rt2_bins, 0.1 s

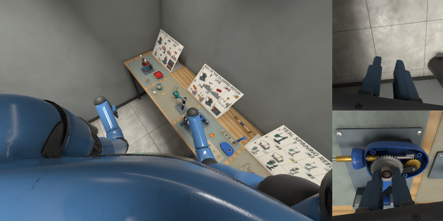R 491 -111 97, 21 -13 -97, 54 84 0, 19. L 381 496 132, 0 0 -100, -50 86 0, 23. Base. Camera 94 14 936, 47 10 -88, 21 -98 0

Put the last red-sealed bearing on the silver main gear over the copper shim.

0 128 128 128 128 128 128 217 128 128 128 128 128 128 192 128 128 128
